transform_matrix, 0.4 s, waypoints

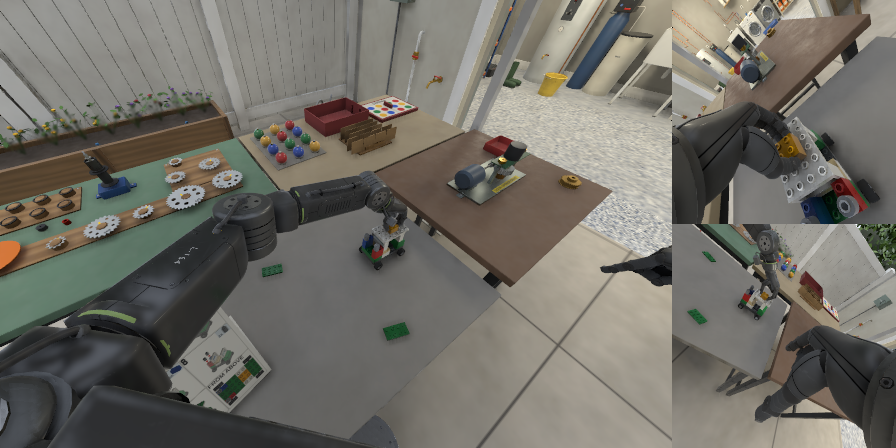R 371 -420 1092, 0 0 -100, 82 57 0, 60, tips 13 -10 103, 13 87 105, 5 36 62, -8 34 55, -18 33 50. L 628 -73 893, 0 0 -100, -68 73 0, 26, tips 13 -19 104, 19 -57 105, 5 -58 105, -9 -36 47, -18 -35 43. Base. Head 10 48. Camera 129 12 1431, 66 12 -74, 17 -98 0
right matrix: -0.574 0.819 -0.004 0.371 0.819 0.574 -0.002 -0.420 0.001 -0.004 -1.000 1.092; gripper: 0.060; thumb: 0.013 -0.010 0.103; index: 0.013 0.087 0.105; middle: 0.005 0.036 0.062; ring: -0.008 0.034 0.055; little: -0.018 0.033 0.050
left matrix: -0.730 -0.683 0.002 0.628 -0.683 0.730 -0.003 -0.073 0.000 -0.004 -1.000 0.893; gripper: 0.026; thumb: 0.013 -0.019 0.104; index: 0.019 -0.057 0.105; middle: 0.005 -0.058 0.105; ring: -0.009 -0.036 0.047; little: -0.018 -0.035 0.043
base: 0.000 0.000 0.000
head: 0.174 0.839

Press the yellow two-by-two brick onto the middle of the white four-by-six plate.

right matrix: -0.574 0.819 -0.007 0.372 0.819 0.574 -0.002 -0.419 0.002 -0.007 -1.000 1.091; thumb: 0.013 -0.010 0.104; index: 0.012 0.089 0.104; middle: 0.005 0.036 0.063
left matrix: -0.729 -0.685 -0.004 0.627 -0.685 0.729 0.005 -0.072 0.000 0.006 -1.000 0.881; gripper: 0.010; thumb: 0.016 -0.053 0.091; index: 0.018 -0.040 0.099; middle: 0.005 -0.042 0.099; ring: -0.009 -0.035 0.047; little: -0.018 -0.035 0.042
